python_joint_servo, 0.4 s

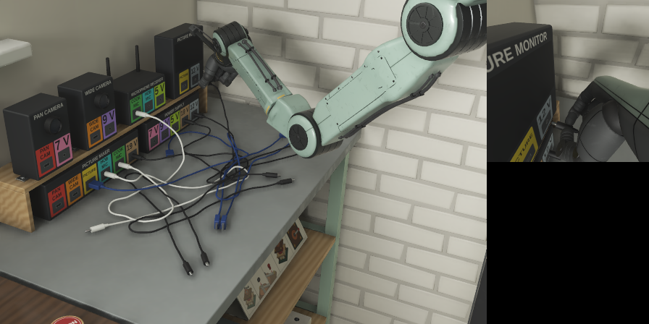R joints 27 37 81 -22 -76 73, 747 -393 120, 54 -1 -84, -3 -100 -1, 0, tips 23 42 128, 25 66 131, 8 54 75, -14 52 67. Torso joints 581. Base. Camera -47 1004 707, 39 -80 -46, -90 -45 2
arm.servo_j([0.467, 0.645, 1.422, -0.376, -1.320, 1.277])
arm.gripper.move(0.000)
arm.move_thumb(0.023, 0.042, 0.128)
arm.move_index(0.025, 0.066, 0.131)
arm.move_middle(0.008, 0.054, 0.075)
arm.move_ring(-0.014, 0.052, 0.067)
torso.move(0.581)
base.move(0.000, 0.000, 0.000)

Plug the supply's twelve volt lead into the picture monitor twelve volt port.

arm.servo_j([0.459, 0.668, 1.379, -0.382, -1.302, 1.292])
arm.move_thumb(0.024, 0.047, 0.126)
arm.move_index(0.026, 0.062, 0.128)
